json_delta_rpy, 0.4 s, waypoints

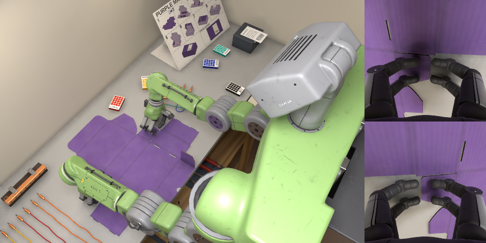R 595 -190 781, 0 21 -98, -1 98 21, 20, tips 18 -18 130, 18 18 131, -18 18 130, -18 -18 130. L 592 158 781, 0 -20 -98, 0 98 -20, 20, tips 18 18 130, 18 -18 130, -18 -18 130, -18 18 130. Base. Camera 1 453 2043, 33 -48 -81, -83 -56 0

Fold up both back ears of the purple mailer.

{"right": {"position": {"x": -0.6, "y": 10.8, "z": 2.5}, "rotation": {"roll": 0.2, "pitch": 0.2, "yaw": 0.0}, "thumb": {"thumb_x": 0.0, "thumb_y": -0.4, "thumb_z": -0.1}, "index": {"index_x": 0.0, "index_y": 0.0, "index_z": 0.1}, "middle": {"middle_x": 0.0, "middle_y": -1.0, "middle_z": -0.8}, "ring": {"ring_x": 0.0, "ring_y": -0.7, "ring_z": 0.8}}, "left": {"position": {"x": -1.1, "y": -11.4, "z": 1.5}, "rotation": {"roll": -0.1, "pitch": 0.3, "yaw": -0.1}, "grip": 0.17, "thumb": {"thumb_x": 0.0, "thumb_y": 0.6, "thumb_z": 1.1}, "index": {"index_x": 0.0, "index_y": -0.1, "index_z": -0.1}, "middle": {"middle_x": 0.0, "middle_y": -0.1, "middle_z": -0.1}, "ring": {"ring_x": 0.0, "ring_y": 0.5, "ring_z": 0.9}}, "base": {"forward": -0.5, "left": -0.5, "turn_left": 0.0}}
